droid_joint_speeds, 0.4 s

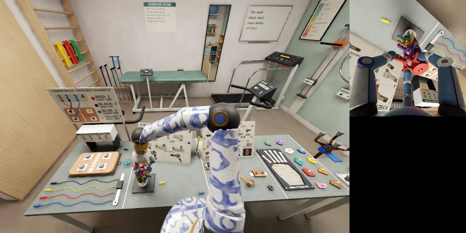R joints 20 37 71 116 -45 49 -11, 401 267 242, 9 14 -99, 7 99 15, 50, tips 0 -37 146, 28 16 145, -27 15 145. Torso joints 575. Base. Camera 26 139 852, 78 -12 -61, -15 -99 0

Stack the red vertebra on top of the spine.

[-0.02, 0.05, -0.02, 0.03, -0.09, -0.03, 0.06, 0.75, 0.000, 0.000, 0.000, 0.000, 0.000, 0.000, 0.000, 0.000, 0.000, 0.001, 0.000, 0.000, 0.000]
